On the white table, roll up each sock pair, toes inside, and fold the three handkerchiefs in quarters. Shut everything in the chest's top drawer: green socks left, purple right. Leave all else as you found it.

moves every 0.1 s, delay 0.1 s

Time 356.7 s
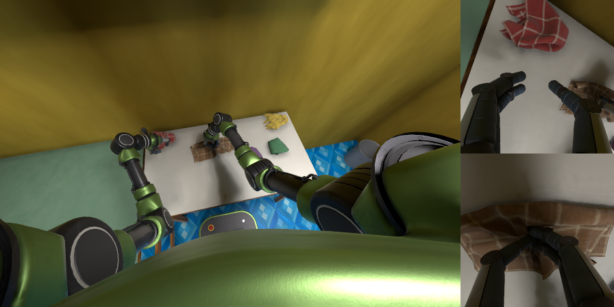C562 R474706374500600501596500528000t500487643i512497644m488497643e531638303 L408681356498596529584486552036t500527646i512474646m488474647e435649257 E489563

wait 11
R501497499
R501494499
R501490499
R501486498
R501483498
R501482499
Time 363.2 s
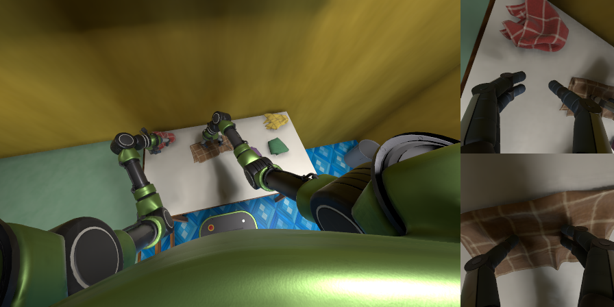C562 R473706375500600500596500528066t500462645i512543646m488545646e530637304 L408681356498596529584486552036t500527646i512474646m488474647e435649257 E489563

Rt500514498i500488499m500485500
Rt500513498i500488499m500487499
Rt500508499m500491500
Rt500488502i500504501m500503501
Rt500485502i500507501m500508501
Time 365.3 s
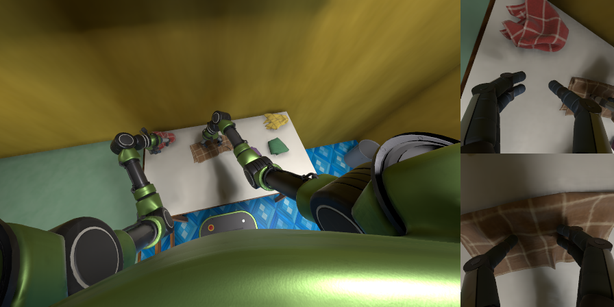C562 R473705375501600500596499528061t500461645i512539646m488539647e530637305 L408681356498596529584486552036t500527646i512474646m488474647e435649257 E489563

hold
R501500500
R501500500
Rm500499500
hold
Rm500499500
hold
R501499499t500501500i500499500m500498500
R501497499t500509500i500491500m500491500
R501493499t500512500i500488500m500488500
R500486499t500512500i500488500m500488500
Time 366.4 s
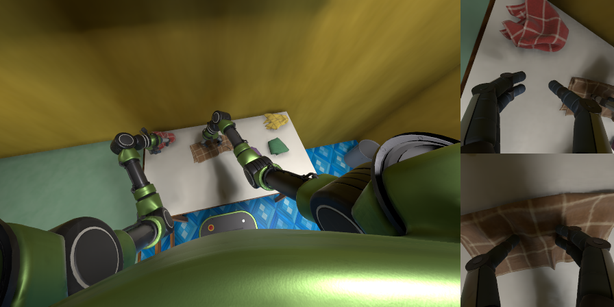C562 R473704375501600500596499528043t500470645i512530647m488530647e530637304 L408681356498596529584486552036t500527646i512474646m488474647e435649257 E489563

R499479498
R493477495500499500500t500510497i500492498m500492498
R486480491500498501500t500503500i500497500m500496500
R479485487t500505499i500496499m500495499
R475489485499498501500t500512497i500490498m500490498
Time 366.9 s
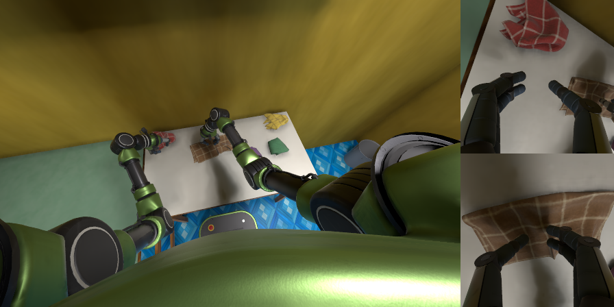C562 R469698373500600500595500530027t500478644i512522646m488522646e529637303 L408681356498596529584486552036t500527646i512474646m488474647e435649257 E489563

R473492484499498500500t500501500i500499500m500499500
R472495484500498500500t500506498i500494499m500494499
R472499484500497500500t500493503i500504502m500504502
R472503484
R474507485500498501500
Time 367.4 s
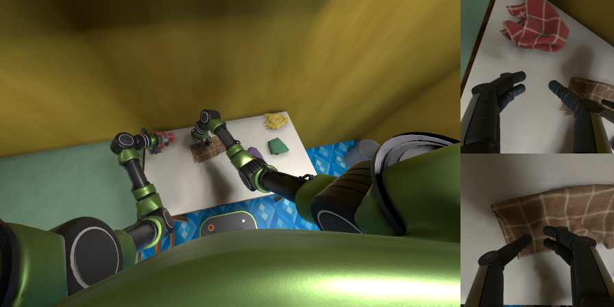C562 R458696367500600500594500533022t500480645i512520646m488519646e524636302 L408681356498596529584486552036t500527646i512474646m488474647e435649257 E489563

R475509486500498501500m500502500
R479510488
R483508491500498500500
R490506494
hold
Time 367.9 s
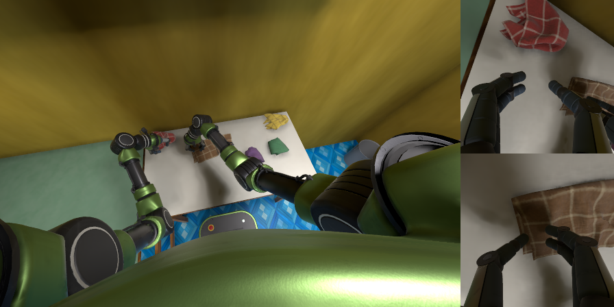C562 R449700363500600500594500535026t500478646i512521647m488521646e520635302 L408681356498596529584486552036t500527646i512474646m488474647e435649257 E489563

R499501498
hold
hold
R500503499
R500507499
R499510499
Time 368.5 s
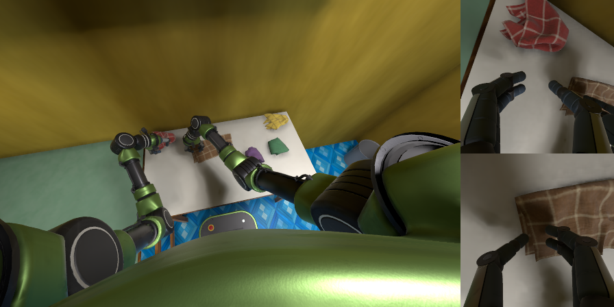C562 R449701363500600499594500535026t500478646i512521647m488521646e520634302 L408681356498596529584486552036t500527646i512474646m488474647e435649257 E489563

R499510499
hold
R500503499
hold
hold
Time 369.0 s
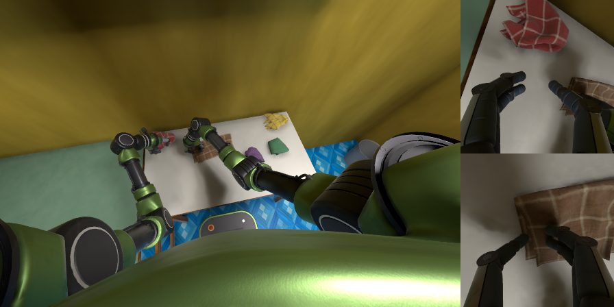C562 R448704362500600500594500535026t500478646i512521647m488521646e519634303 L408681356498596529584486552036t500527646i512474646m488474647e435649257 E489563

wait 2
R501501499
hold
R501502499
R501502499
R501502499
R501502499
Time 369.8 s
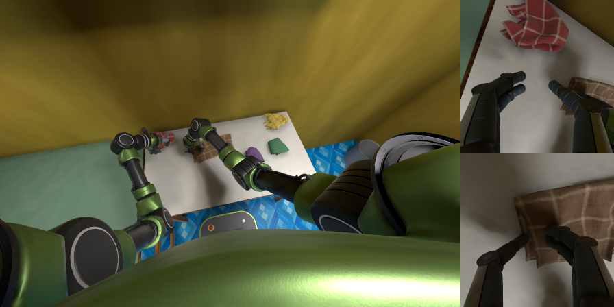C562 R448705362500600500594500535026t500478646i512521647m488521646e519634303 L408681356498596529584486552036t500527646i512474646m488474647e435649257 E489563

R501502499
R501502499
R501503499
R501499499
hold
hold
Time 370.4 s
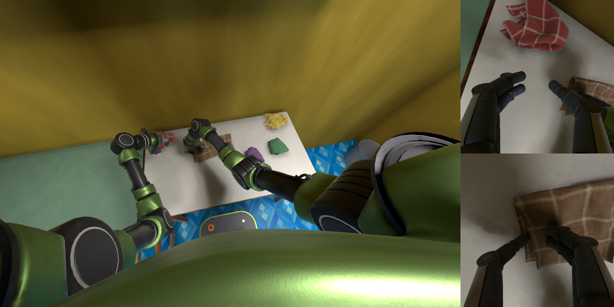C562 R448705363500600500594500535026t500478646i512521647m488521646e519634303 L408681356498596529584486552036t500527646i512474646m488474647e435649257 E489563

hold
Ri500499500
hold
R502499500t500506500i500495500m500496500
R503499500
R504499501t500506500i500495500m500496500
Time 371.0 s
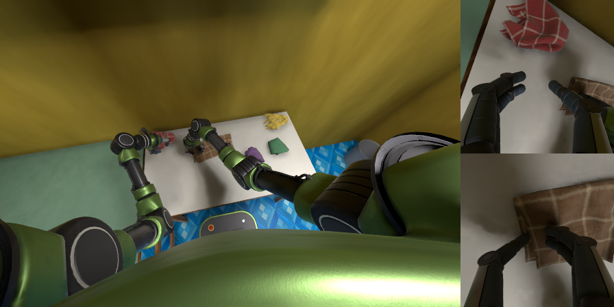C562 R449705363500600500594500535019t500482646i512518647m488518646e519634303 L408681356498596529584486552036t500527646i512474646m488474647e435649257 E489563

R504500501t500506500i500495500m500496500
R505501501t500506500i500495500m500496500
R505502501t500506500i500495500m500496500
R506504501t500506499i500495500m500495500
R506504501t500507499i500495500
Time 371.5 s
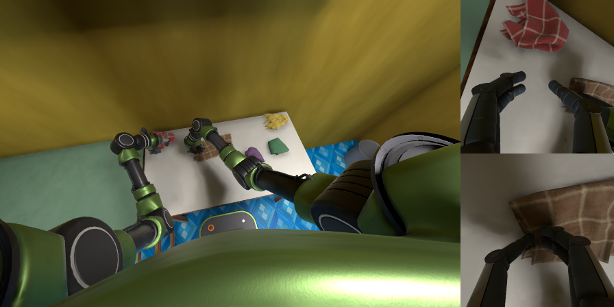C562 R450706363500600500594500535007t500489646i512512647m488513646e520634303 L408681356498596529584486552036t500527646i512474646m488474647e435649257 E489563

R506503500t500501499i500495500m500495500
R506503500i500495500m500495500
R506503500t500499500i500495500m500495500
R506502500i500495500m500495500
R506502500t500500501i500495500m500495500
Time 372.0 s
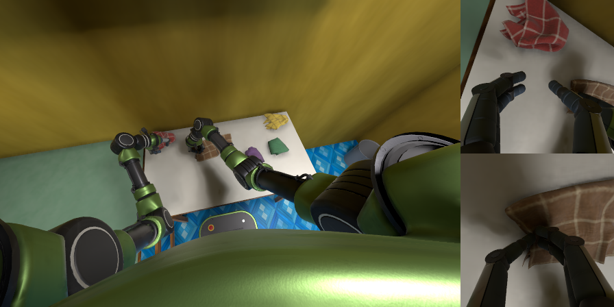C562 R452706364500600500594500535000t500489646i512504647m488505647e520634303 L408681356498596529584486552036t500527646i512474646m488474647e435649257 E489563

R506503500i500495500m500495500
R506503500t500503499i500498499m500499499
R506503500t500514494i500491496m500492496
R505503500t500522489i500485492m500486493
Rt500525486i500482490m500483491
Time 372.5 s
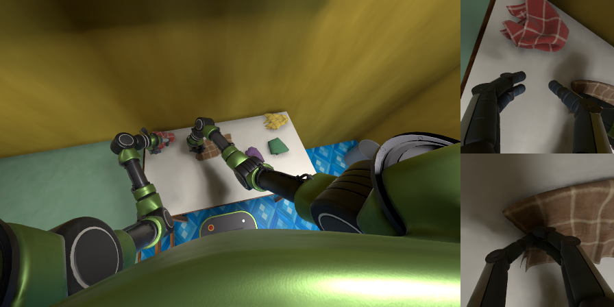C562 R453706365500600500594501535000t500490645i512502646m488502646e521635303 L408681356498596529584486552036t500527646i512474646m488474647e435649257 E489563

Rm500483491
hold
hold
hold
R502497500500500501500
R503494500500500502500
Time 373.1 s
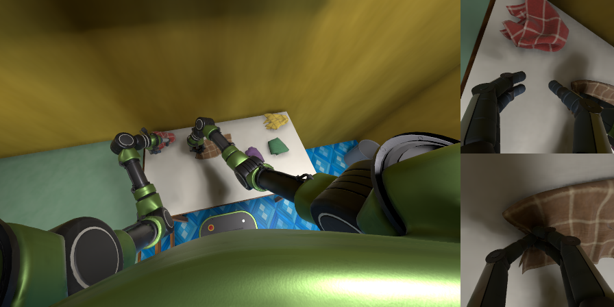C562 R453705365499600499594501535000t500491645i512502646m488500645e521635303 L408681356498596529584486552036t500527646i512474646m488474647e435649257 E489563

R504490500499500503500
R504487500499500504500
R504485500499500504500
R503484500499500504500
R503484500499500503500
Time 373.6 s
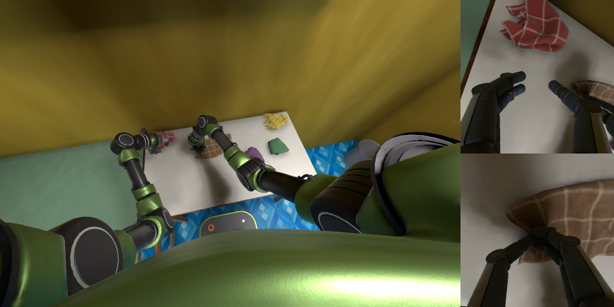C562 R454701365495600498593506535000t500491645i512502646m488500645e524636302 L408681356498596529584486552036t500527646i512474646m488474647e435649257 E489563

R503486500499500503500
hold
R502495499
hold
hold
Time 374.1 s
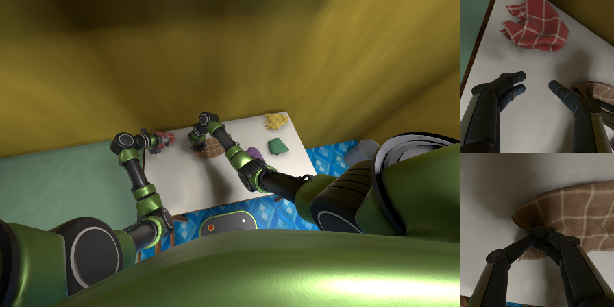C562 R455697365492600497593508535000t500491644i512502646m488500645e525637302 L408681356498596529584486552036t500527646i512474646m488474647e435649257 E489563

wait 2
R502496500499500502500
R505491501499500503500
R509485503498501505500
R512480504497501507500
R516477506496501509500
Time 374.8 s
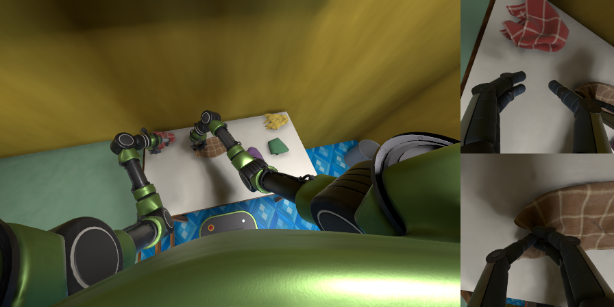C562 R456694366488599495593513534000t500491644i512502646m488500645e527637302 L408681356498596529584486552036t500527646i512474646m488474647e435649257 E489563

R519476507496501511500
R522478507497501512500
R524479507497502513500
R525481508497502513500
R527483508498503512500
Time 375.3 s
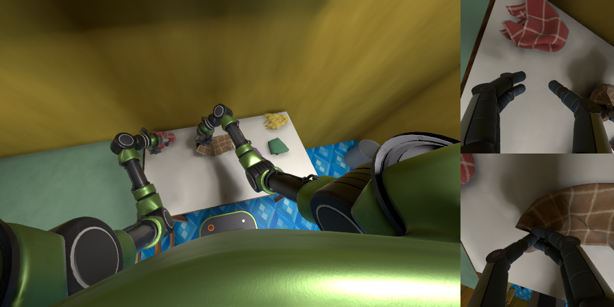C562 R464685369471595491590530531000t500491644i512502646m488500645e534640301 L408681356498596529584486552036t500527646i512474646m488474647e435649257 E489563

R528486508498503512500
R530490508498503512500
R530494509498503512500
R531500509499503512500
R530504509499503511500
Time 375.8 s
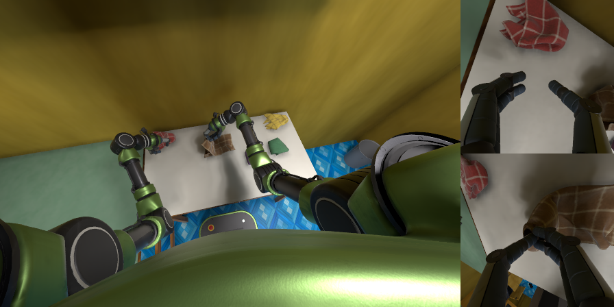C562 R475681373456589490585545527000t500491644i512502646m488500645e541642300 L408681356498596529584486552036t500527646i512474646m488474647e435649257 E489563

R530508509500503510500
R529510509500503510500
R529512508500503510500
R528514508500503509500
R527515507500503507500
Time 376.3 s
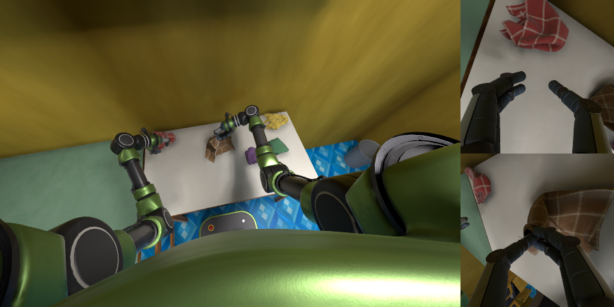C562 R487686377442581492578558523000t500492644i512502646m488500645e547642300 L408681356498596529584486552036t500527646i512474646m488474647e435649257 E489563

R526517507500503506500t500522488
R525518506500503505500
R523520505501503505500
R520519505501502504500
R516517503501502503500
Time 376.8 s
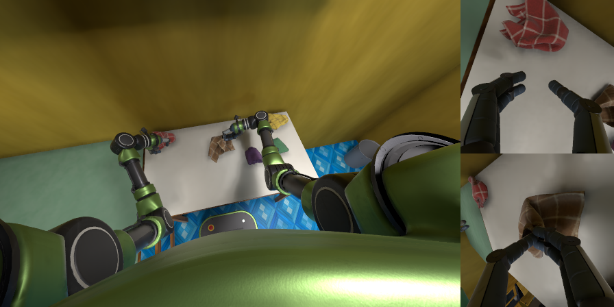C562 R496694380436577495575564520000t500492644i512502646m488500645e550642302 L408681356498596529584486552036t500527646i512474646m488474647e435649257 E489563

R512512503
R507507501500501501500
R504503500
hold
hold
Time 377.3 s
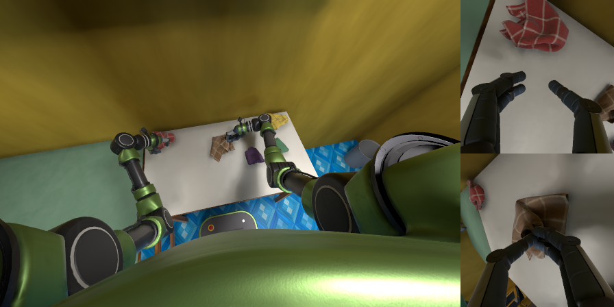C562 R499696380435576495574564519000t500492644i512502646m488500645e552641303 L408681356498596529584486552036t500527646i512474646m488474647e435649257 E489563

hold
R502502498501500498500
R505505497501500495500
R508508496502499492500
R509510495502499490500
R510509496502499488500
R511509496502499487500
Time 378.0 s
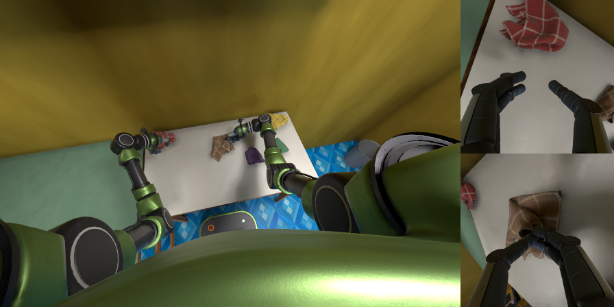C562 R501699379442581496579558521000t500492644i512502646m488500645e551642301 L408681356498596529584486552036t500527646i512474646m488474647e435649257 E489563

R511508497502499486500
R510508497502499487500
hold
R504502498501500495500
hold
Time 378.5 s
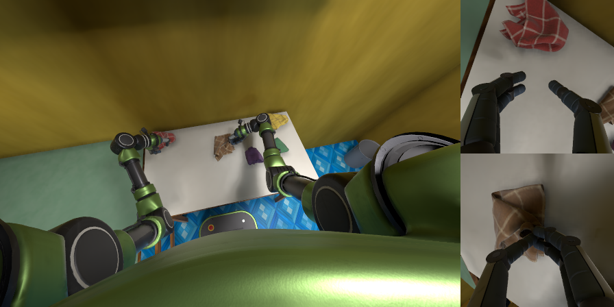C562 R505703379456590498587543523000t500492644i512502646m488500645e551643299 L408681356498596529584486552036t500527646i512474646m488474647e435649257 E489563

R501500499
hold
hold
hold
R501498500500500498500t500518490i500487492m500490494
R502497500501500497500t500503497i500502498m500506499
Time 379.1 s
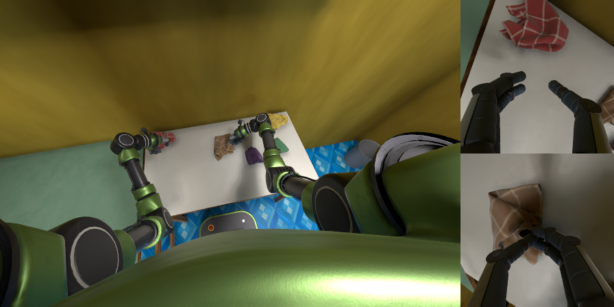C562 R505703379457590498588542523000t500492644i512502646m488500645e551643299 L408681356498596529584486552036t500527646i512474646m488474647e435649257 E489563

R503496501501500496500t500486501i500519501m500516501
R504496500501500496500t500481502i500519501m500521502
R504496500500500495500t500481502i500521501m500523502
R503495500500500495500t500490501i500512500m500514501
R503495500501499495500t500497500i500506500
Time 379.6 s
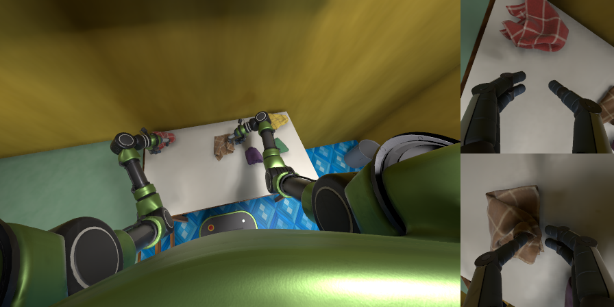C562 R507702379463593499590536524034t500473645i512524647m488524647e550643299 L408681356498596529584486552036t500527646i512474646m488474647e435649257 E489563

R503494500501499495500
R503495499501499495500
R503494499500500495500
R503494499500500496500
R503493500501500495500
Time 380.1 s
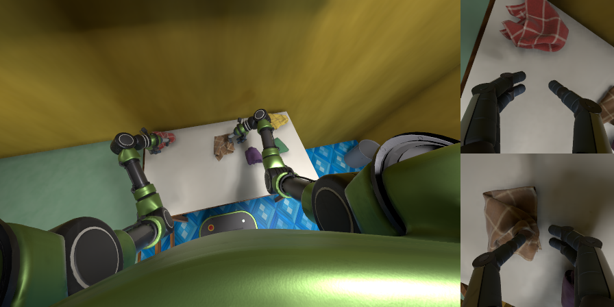C562 R508700379469595499592530524036t500473645i512526647m488526647e550643298 L408681356498596529584486552036t500527646i512474646m488474647e435649257 E489563

R500486500503501494500
R498479501504502492500
R496472501505503491500
R496470501506504490500
R495469501507504490500
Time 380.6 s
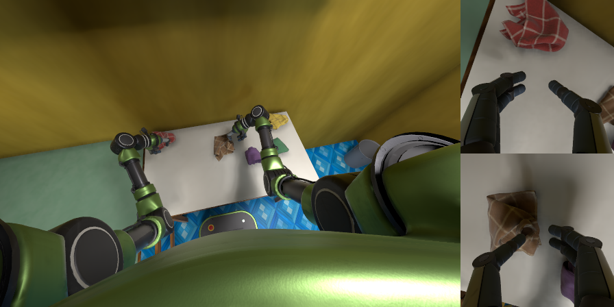C562 R508692380479598505595519523036t500473645i512526647m488526647e548644296 L408681356498596529584486552036t500527646i512474646m488474647e435649257 E489563

R495471501507504490500
R497478501
hold
hold
hold
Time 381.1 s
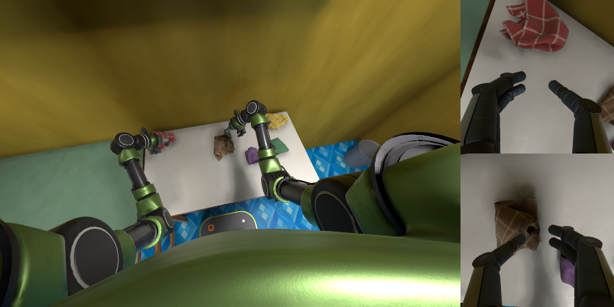C562 R507684381488599511597509521036t500473645i512526647m488526647e547645294 L408681356498596529584486552036t500527646i512474646m488474647e435649257 E489563

R500499499
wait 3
R500500499
hold
hold
R498501502500500499500t500505500i500495500m500495500
R496502506499500498500
R493505512498499498500t500501500i500499500m500499500
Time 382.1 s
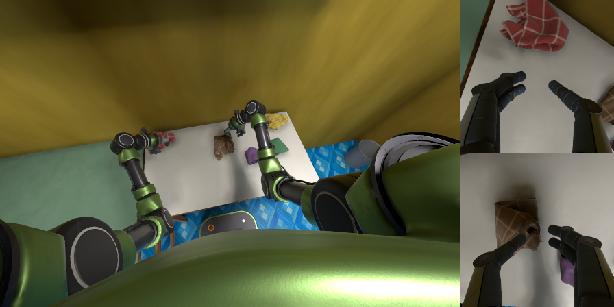C562 R506685382489599511597508521030t500476645i512523647m488523647e546644295 L408681356498596529584486552036t500527646i512474646m488474647e435649257 E489563

R491507517497499497500t500506499i500496499m500495499
R489510520497498497500t500501500i500499500m500499500
R489513520496498496500t500504499i500496499m500496499
R490516517496498496500t500499500i500500501m500500501
R491519514496498495500
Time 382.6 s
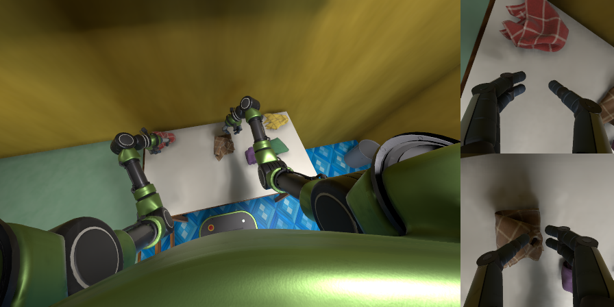C562 R502689389494600506597505523023t500480645i512520646m488520646e543639305 L408681356498596529584486552036t500527646i512474646m488474647e435649257 E489563

R493522510497498496500
R494524507497498496500t500499501
R496526505497499497500
R497526503498499497500
R499522502498499498500
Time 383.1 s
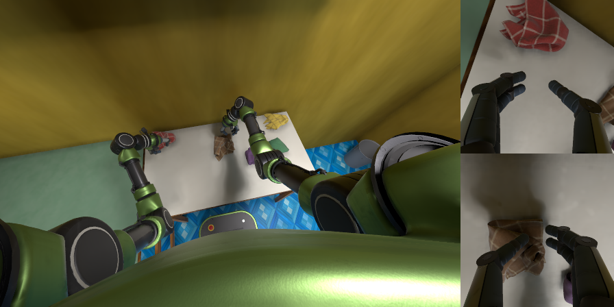C562 R499699392499600501597501525026t500478646i512521647m488521647e539634313 L408681356498596529584486552036t500527646i512474646m488474647e435649257 E489563

R499516501
R500509500
hold
hold
hold
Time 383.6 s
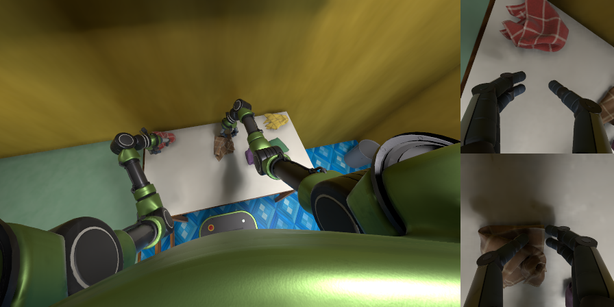C562 R499704393500600500597500526026t500478646i512521647m488521647e539632315 L408681356498596529584486552036t500527646i512474646m488474647e435649257 E489563

R501500499
R500501499
hold
R500502499
hold
R501502499
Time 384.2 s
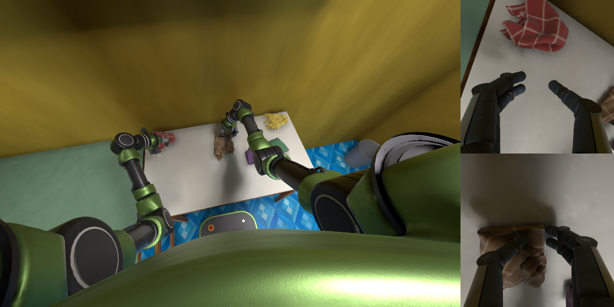C562 R499705393500600500597500525026t500478646i512521647m488521647e539632315 L408681356498596529584486552036t500527646i512474646m488474647e435649257 E489563

R501502499
R501502499
R501502499
R500502499
R501503499500500499500
R501504499
